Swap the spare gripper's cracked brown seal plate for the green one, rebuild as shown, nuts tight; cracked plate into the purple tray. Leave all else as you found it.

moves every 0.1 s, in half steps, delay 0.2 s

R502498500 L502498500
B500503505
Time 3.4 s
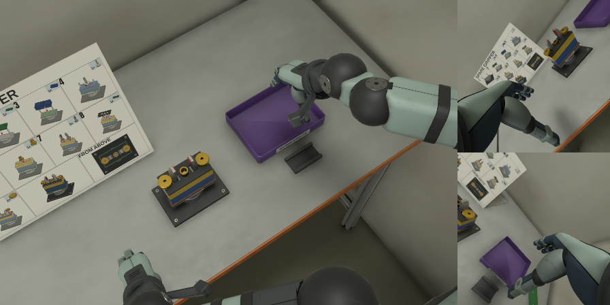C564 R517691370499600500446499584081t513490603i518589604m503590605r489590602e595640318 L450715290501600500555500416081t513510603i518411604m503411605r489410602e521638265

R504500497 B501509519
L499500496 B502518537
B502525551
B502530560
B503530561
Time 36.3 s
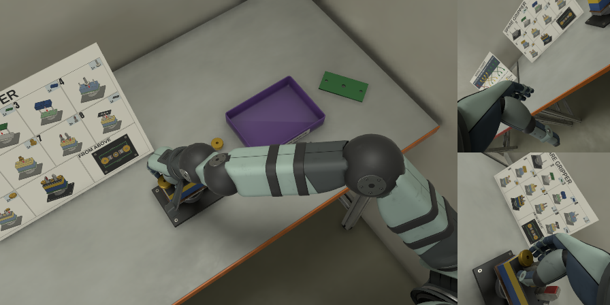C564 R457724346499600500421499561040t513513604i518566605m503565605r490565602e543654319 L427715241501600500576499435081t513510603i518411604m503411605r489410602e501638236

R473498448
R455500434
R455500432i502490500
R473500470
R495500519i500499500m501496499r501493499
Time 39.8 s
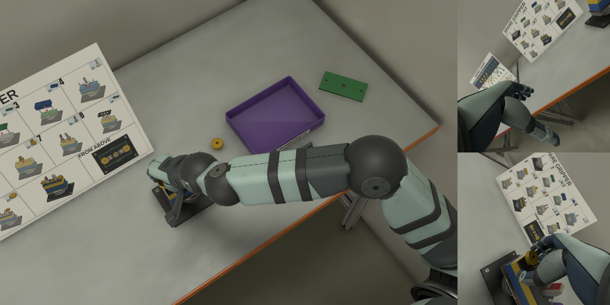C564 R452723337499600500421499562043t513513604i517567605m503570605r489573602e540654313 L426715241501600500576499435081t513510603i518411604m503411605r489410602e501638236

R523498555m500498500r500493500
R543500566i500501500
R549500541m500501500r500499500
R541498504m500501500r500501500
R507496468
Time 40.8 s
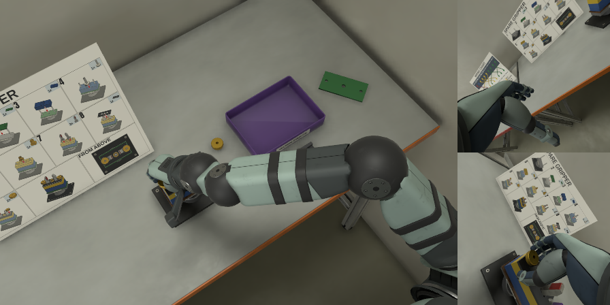C564 R452723337499600501421499562043t513513604i518567605m503571606r488573603e540654312 L426715241501600500576499435081t513510603i518411604m503411605r489410602e501638236

R523498555m500498500r501493499
R545500564i500501500e532498546
R549500541i500501500r500499500
R539498504r500501500
R507496470m500501500
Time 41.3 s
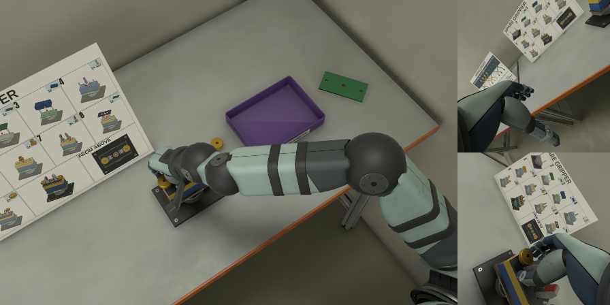C564 R457724346499600500421499561040t513513604i518565605m503565605r490565602e544654319 L427715241501600500576500435081t513510603i518411604m503411605r489410602e501638236

R474498449
R455500434
R453500431i503491500
R470500466i501491500m502492499
R492500515i500498500m501493499
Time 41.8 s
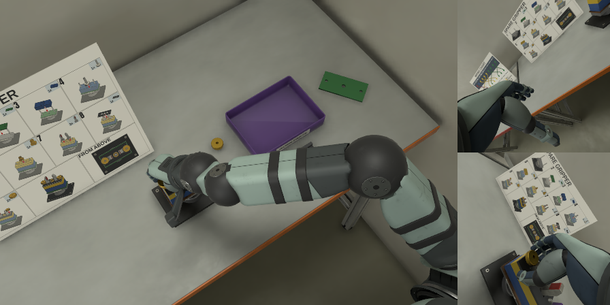C564 R452723337499600500421499562043t513513604i518567605m503571606r488572602e540655313 L426715241501600500576499435081t513510603i518411604m503411605r489410602e501638236

R520498551m500498500r501493500
R542500560i500501500
R546500537m500501500r500499500
R539498504r500501500
R510496472
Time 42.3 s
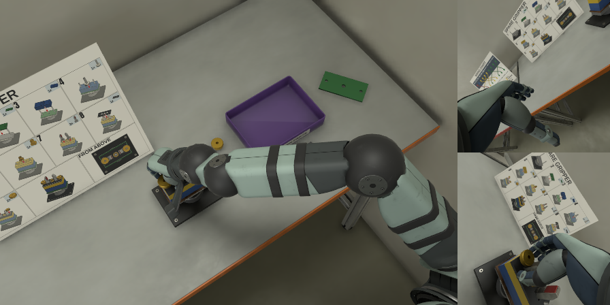C564 R457724346499600500421499561040t513513604i518566605m503565605r490564602e544654319 L427715241501600500576500435081t513510603i518411604m503411605r489410602e501638236

R478498453
R462500439
R460500440i502489500
R473500472i501490499m502492499
R490500512500500500500t500502500i500499500m501500500r501500500
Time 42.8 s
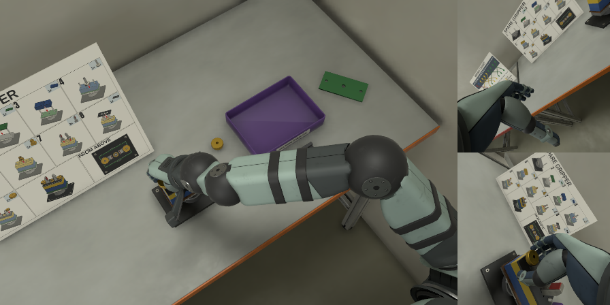C564 R452723338499600501421499562043t513513604i517567605m503572606r488572602e540654313 L426715241501600500576499435081t513510603i518411604m503411605r489410602e501638236

R506500538500520500500t500503500i500499500m500505500r501501500
R514502538500536500500i500499500m500499500r500499500
R510502523500528500500t500508499i500495499m500494499r500499500
R505498505t500499500i500499500m500499500
Rt500501500i500497500m500499500r500497500
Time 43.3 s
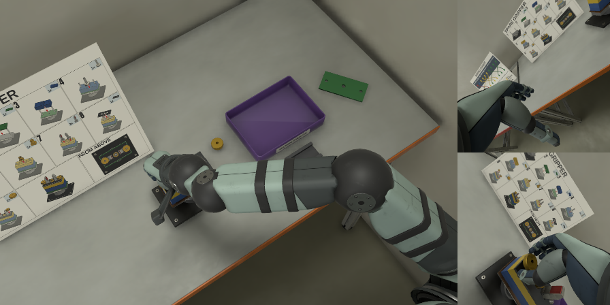C564 R452724343499600500433499574035t513517604i518562605m504567605r490570602e536658312 L427715240501600500576500435081t513510603i518411604m503411605r489410602e501638236

Rt500502501i500497501m500496501r500493500
Rt500503500m500491500r500490500
Rt500503500i500501500m500489500r500489500
Rt500504500m500495500r500495500
Rm499500500r500495500
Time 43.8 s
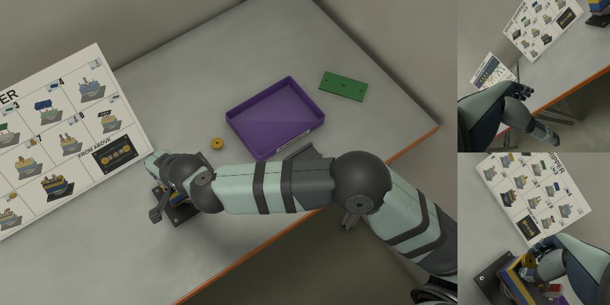C564 R452723343499600501433499575027t513520604i518560606m504560605r490560602e536658311 L427715240501600500576500435081t513510603i518411604m503411605r489410602e501638236

Rt500501500i500498500m500498499r500496500
Rt500507498i500494499m500495498
Rt501511497i500492499m500493498
R504500499500498500500
R504498499500482500500t500511497i499493498m500493498r500498500
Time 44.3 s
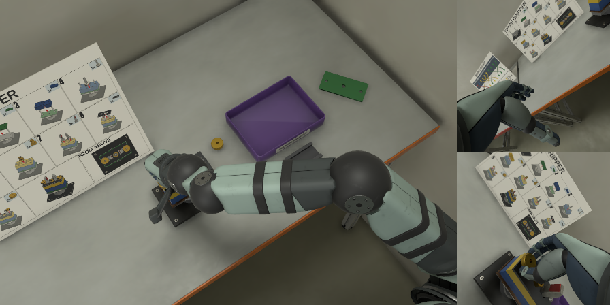C564 R452723343499600501433499575024t513522604i518559605m503559605r490554602e536658312 L426715240501600500576500435081t513510603i518411604m503411605r489410602e501638236

R504498499500468500500
R506496499498464502500
R506492499498466502500i500494499
R504490499500474500500t500512497i500493499
R504490497500480500500t500514496i500492498m501493498
